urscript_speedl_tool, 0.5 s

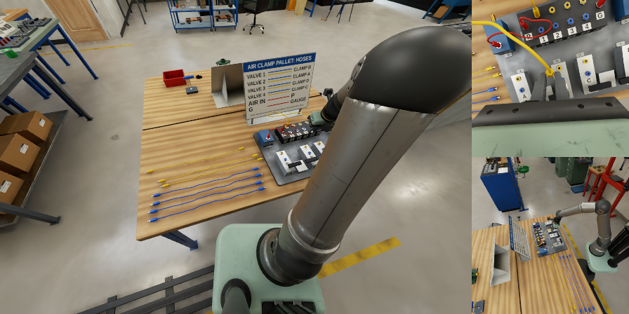R 345 509 509, -4 95 32, 99 0 12, 14. Base. Head 0 55. Camera 712, 0 82 58, 100 0 0

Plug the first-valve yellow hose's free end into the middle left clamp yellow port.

speedl(in_tool([-0.058, 0.048, 0.150, 0.14, 0.40, -0.30]), a=5)
rq_move(254)
set_base([0.000, 0.000, 0.000])
set_head([0.00, 0.00])
